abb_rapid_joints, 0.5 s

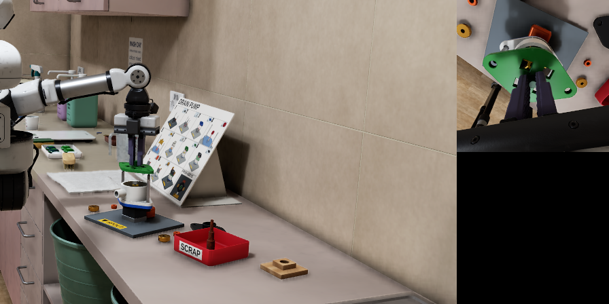R joints -84 107 71 105 68 103 -76, 635 214 1084, 1 0 -100, 77 -63 1, 10. Torso joints 615. Base. Camera -60 -1390 1434, 51 84 -18, 86 -51 6
MoveAbsJ [-84.4,106.9,70.6,104.6,68.2,102.9,-76.4], vmax, fine, tool0;
g_MoveTo 10.0;
Set_torso [614.5];
Set_base [0.0,0.0,0.0];

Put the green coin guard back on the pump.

MoveAbsJ [-85.0,104.7,73.4,107.5,70.9,100.2,-77.2], vmax, fine, tool0;
g_MoveTo 0.2;
